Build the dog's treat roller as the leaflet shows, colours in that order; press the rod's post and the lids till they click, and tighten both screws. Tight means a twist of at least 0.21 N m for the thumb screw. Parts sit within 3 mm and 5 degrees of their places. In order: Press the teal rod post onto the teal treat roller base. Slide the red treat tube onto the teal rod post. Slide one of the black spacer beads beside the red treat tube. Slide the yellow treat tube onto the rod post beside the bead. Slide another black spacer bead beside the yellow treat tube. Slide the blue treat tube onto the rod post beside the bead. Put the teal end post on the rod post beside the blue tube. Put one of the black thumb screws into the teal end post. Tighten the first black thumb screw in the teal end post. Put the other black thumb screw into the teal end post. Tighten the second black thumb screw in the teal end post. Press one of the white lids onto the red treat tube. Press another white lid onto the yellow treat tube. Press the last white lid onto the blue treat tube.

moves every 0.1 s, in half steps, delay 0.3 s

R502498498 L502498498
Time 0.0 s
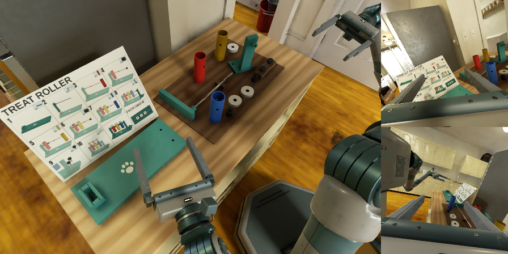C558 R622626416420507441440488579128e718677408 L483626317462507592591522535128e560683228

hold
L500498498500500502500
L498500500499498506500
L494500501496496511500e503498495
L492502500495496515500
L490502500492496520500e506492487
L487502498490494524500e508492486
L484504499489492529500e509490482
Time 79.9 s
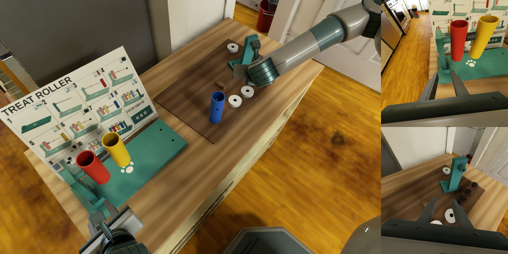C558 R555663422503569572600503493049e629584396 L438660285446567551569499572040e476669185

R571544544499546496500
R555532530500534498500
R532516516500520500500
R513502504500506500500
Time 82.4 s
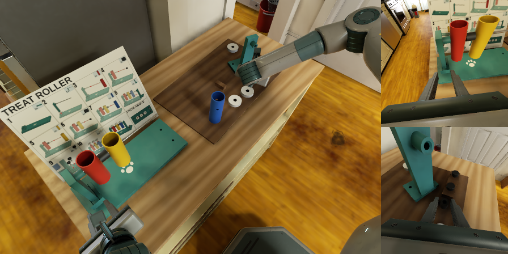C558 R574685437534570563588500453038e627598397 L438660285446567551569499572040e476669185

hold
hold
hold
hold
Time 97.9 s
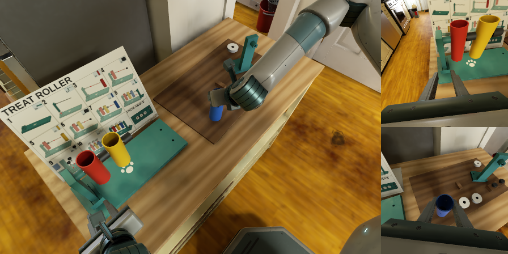C558 R524655384482577562596500528048e601569387 L438660285446567551569499572040e476669185

R465492488500454500500e532498510
R467492486500454502500e535504512
R467492486500454502500e535506512
R468492484500454502500e532508510
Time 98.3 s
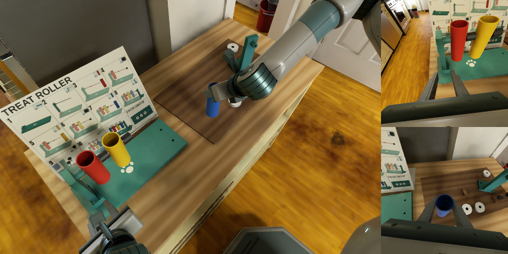C558 R519648382470577556588500548048e606565388 L438660285446567551569499572040e476669185

R466494484500454500500e532508510
R468494484500454500500e530508509
R468494484498454500500e528506507
R468492482498454502500e523504506
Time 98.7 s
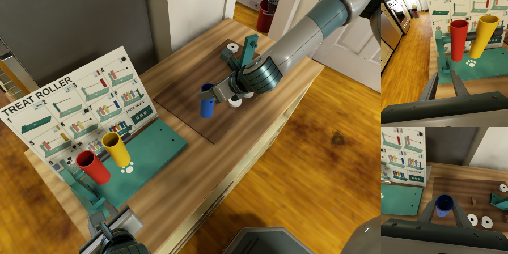C558 R513647380455577546571500571048e612566389 L438660285446567551569499572040e476669184

R470492481500454502500
R470492483500454502500
R470492483500454500500
R470494481500456500500
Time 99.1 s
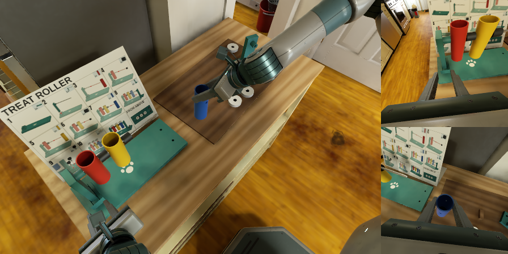C558 R507646377444577531548500588048e617566391 L438660285446567551569499572040e476669185

R472494481500456500500e495492497
R472494481500454500500e491492496
R472490481500454500500e485498497
R472490481500454502500e484512501
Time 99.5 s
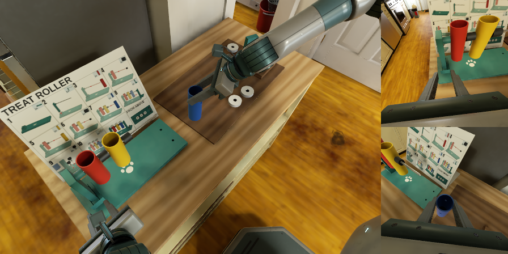C558 R501645374438577514522500598048e619566391 L438660285446567551569499572040e476669185

R474492481500454502500e483532507
R474494482500454502500
R476494482500454502500
R476494482500454502500
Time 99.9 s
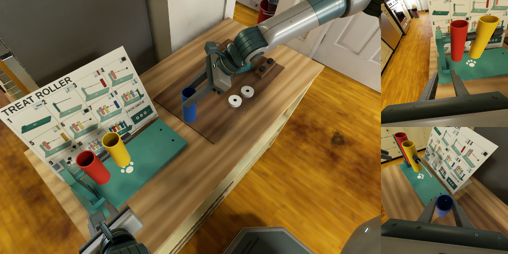C558 R495644370437577493490500599048e617567391 L438660285446567551569499572040e476669185

R478494480500454500500
R478494480500454500500
R478492480500454500500
R476492482500454502500
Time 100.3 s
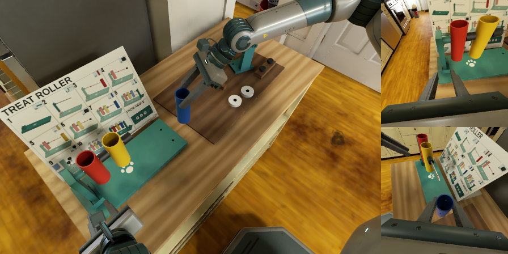C558 R490644367441577476463500593048e613577393 L438660285446567551569499572040e476669184

R479492484500454502500
R479494484500454502500
R481494483500456500500
R479494484500456500500
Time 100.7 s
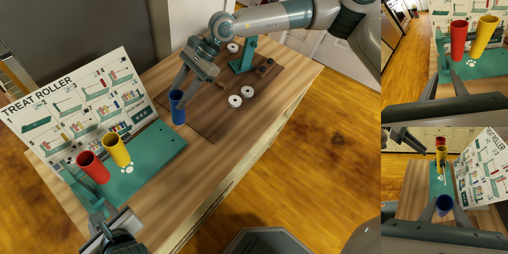C558 R486643364450577460438500578048e603585391 L438660285446567551569499572040e476669184

R481494483500458500500
R488496488500470500500
hold
hold
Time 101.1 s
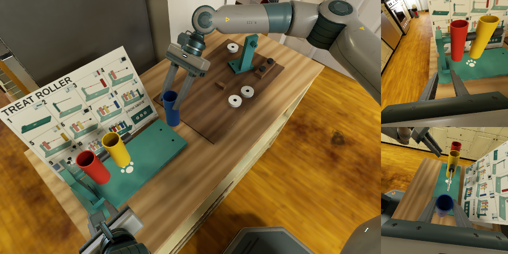C558 R482642362463577447418501558048e590590386 L438660285446567551569499573040e476669184

R506496499500500502500
hold
hold
hold
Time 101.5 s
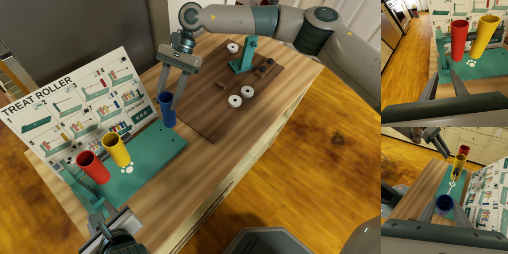C558 R480642361469577444413501550048e586590385 L438660285446567551569499572040e476669184

R499498496
R497496493
R494496489
R494496489
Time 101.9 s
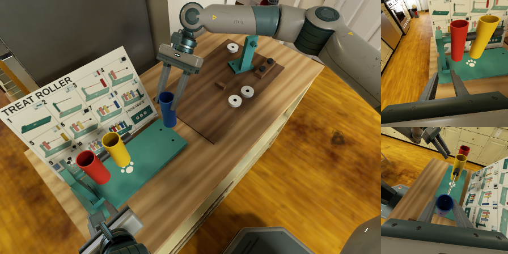C558 R480642361468576444413500550048e587590385 L438660285446567551569499572040e476669184

R494496489
R494494489
R494494489
R494496489
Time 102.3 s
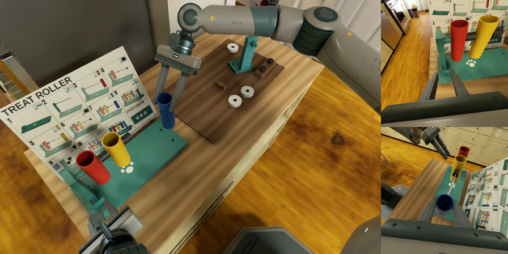C558 R479641359468577444413500550048e585590384 L438660285446567551569499572040e476669184

R494498489
R494498489
R494498489
R494496489
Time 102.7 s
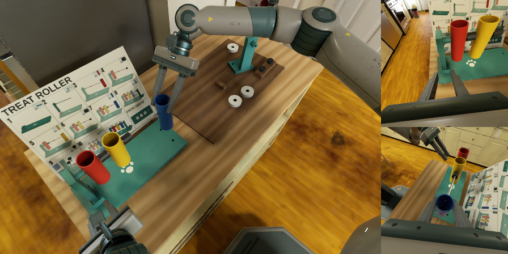C558 R477641357468577444413500550048e584590383 L438660285446567551569499572040e476669184

R494498489
R494498491
R497498493
hold
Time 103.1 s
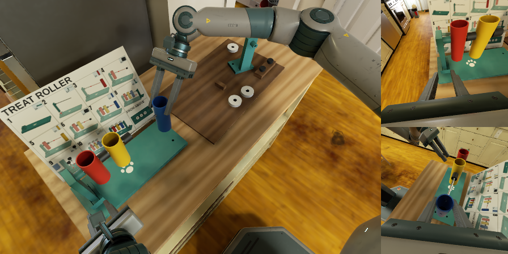C558 R476641355468577444413500550048e582590383 L438660285446567551569499572040e476669184

hold
hold
hold
hold
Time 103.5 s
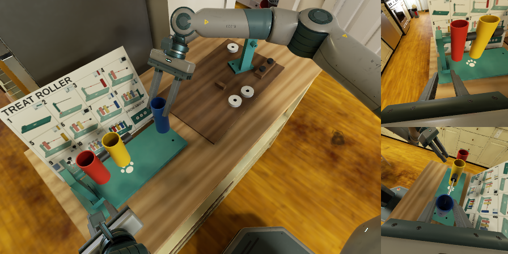C558 R474641354468577444413500550048e581590382 L438660285446567551569499572040e476669184

hold
R504496501
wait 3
R494498489
R486498480e477496486
R479498473
R479496473
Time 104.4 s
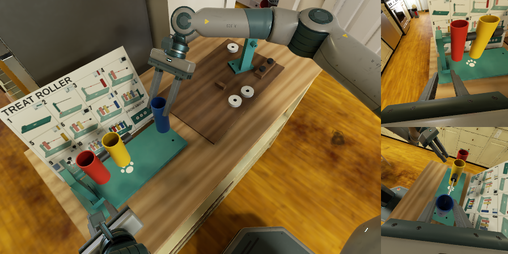C558 R475641354468577444413500550048e581590382 L438660285446567551569499572040e476669184

R478496472
R479498473
R476498470
R471498465
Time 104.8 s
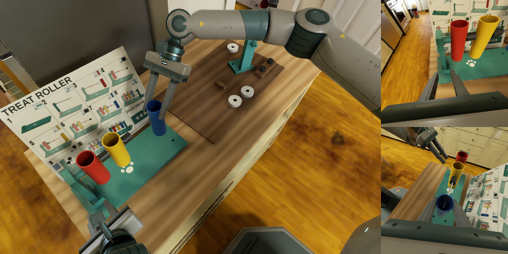C558 R471641351468577444413500550048e578589380 L438660285446567551569499572040e476669184

R464498458
R458498451
R463498456
R474498468
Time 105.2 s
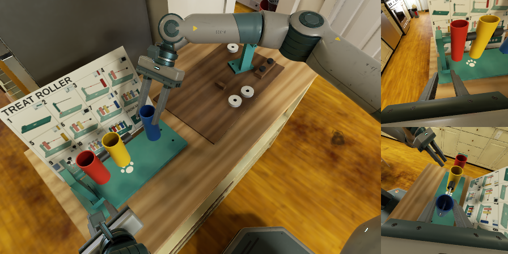C558 R466641346468577444413500550048e573589377 L438660285446567551569499572040e476669184

R488498482
hold
hold
R504496499
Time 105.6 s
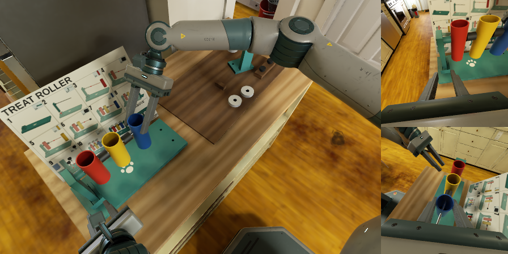C558 R459641338468577444413500550048e566589371 L438660285446567551569499572040e476669184

hold
R504496499500500500510
hold
R504498499
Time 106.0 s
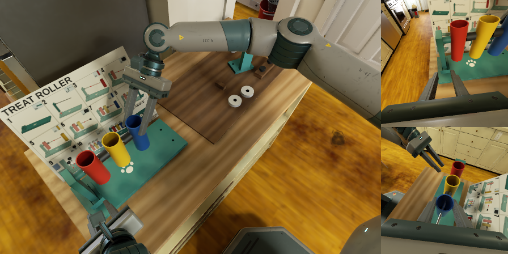C558 R458641337468577444413500550048e566589371 L438660285446567551569499572040e476669184

hold
R504496501
R508476509
R513450516
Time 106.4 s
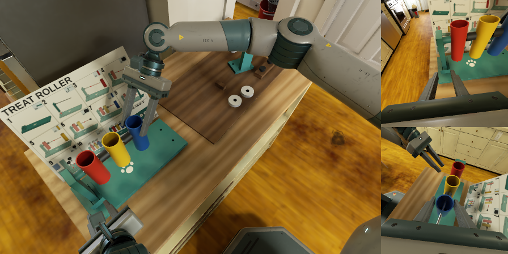C558 R458641337468577444413500550058e566589370 L438660285446567551569499572040e476669184

R517426523
R521416527
R533408536500502500500
R547412546498504500500e536452520
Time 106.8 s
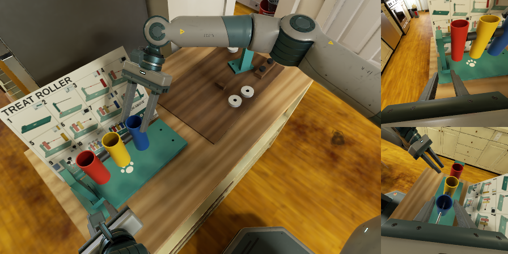C558 R459636339468577444413500550058e566588371 L438660285447567551569499572040e476669184

R571442562498508502500
R593482572498510502497
R606510578496512503500
R611518579496512503500
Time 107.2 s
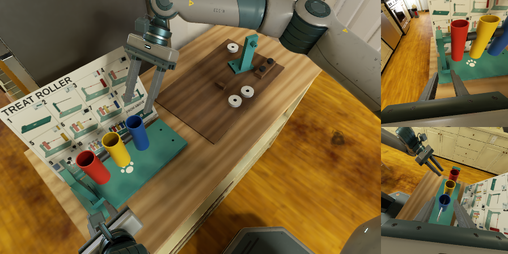C558 R465621346467576445414500551058e571579373 L438660285447567552569499572040e476669184

R610520577496512503500
R610520577496510501500e612518546
R608520577496510501500
R608520577498512502500
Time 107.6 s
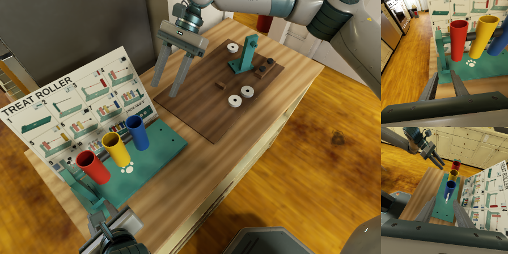C558 R483622360461575446418499558055e591579386 L438660285447567552569499572040e476669184

R608520577498512502497
R611520579498512502500
R609518579496512501500
R608520577496512501500e599520508
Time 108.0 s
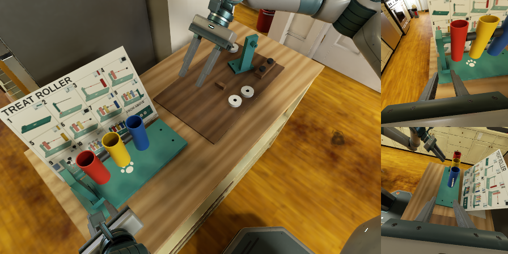C558 R504626376455573449424498565052e619584395 L438660285447567552569499572040e476669184

R608520577496512501500e596518502
R608520577498512502500e593518499
R608520577498512502497e587522496
R608520577498512502500e582520493
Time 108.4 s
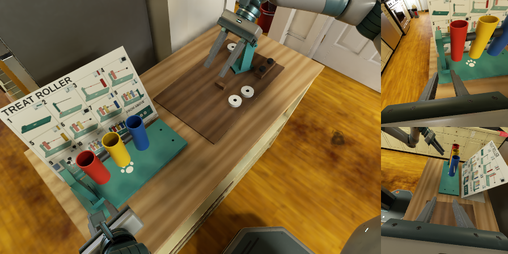C558 R524630390450572451429499571052e638588397 L438660285446567552569499572040e476669184

R608520577498512502500e577516489
R608520575498512502500
R606520578498512502500
R606520576498512500497
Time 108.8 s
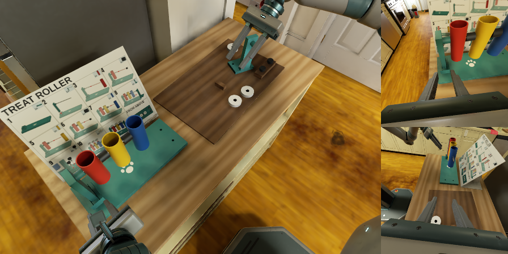C558 R543634405445570454435499576049e655591395 L439660285446567551569499572040e476669184

R606518578498514500500
R606520576498514500500
R608520577498512502500
R606522578498512502500
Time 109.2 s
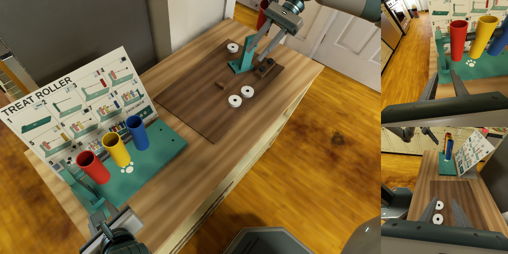C558 R560637417441569457440499580046e665594393 L439660285446567551569499572040e476669185

R597526583498514502500e507510497
R580534589498514502497e485510507
R536548593498516502500e445516521
R491562593498516502500
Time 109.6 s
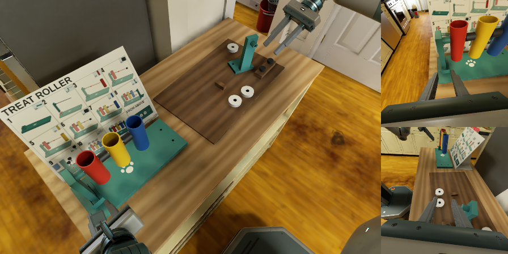C558 R579641432437567461447499585046e673597390 L439660285446567551569499572040e476669185

R458564581498514500500
R444558568500512500500
R445546553500508500500
R461530532500506500500
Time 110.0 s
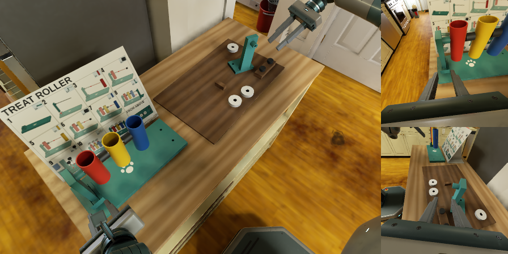C558 R584652451432565466456500590043e661601394 L439660285446567551569500572040e476669185

hold
R494502499502502500500
R499496496
hold
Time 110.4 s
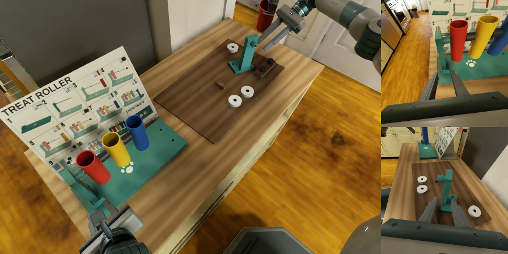C558 R577659458430564468459501591043e644606396 L438660285446567551569500572040e476669185

R495498495500500500496
R477504486
R459510477500500500497
R447512469
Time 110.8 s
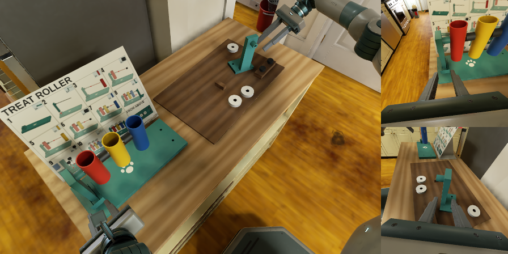C558 R576659458430564469459500591043e643606396 L439660285446567551569500572040e476669185

R443512468502502500496
R443512468
R446512472
R455510476
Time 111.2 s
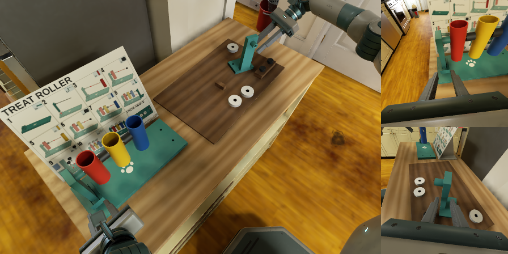C558 R569661455430564469459501591031e645606396 L439660285446567551569500572040e476669185

R468506482
R482502489
hold
hold
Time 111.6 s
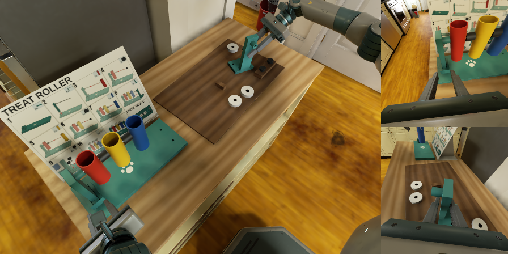C558 R559664450430565470460500592031e646607396 L438660285446567551569500572040e476669185

hold
R502496498500500500468
hold
hold
hold
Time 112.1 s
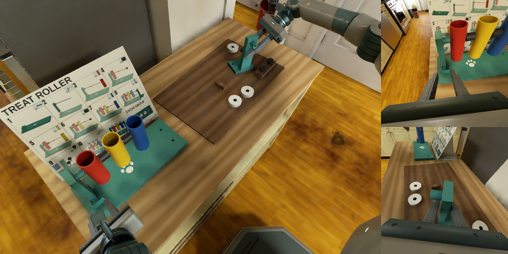C558 R558664450430565470460500592031e646607396 L439660285446567551569500572040e476669185

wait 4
R499496494
R497496493
hold
hold
hold
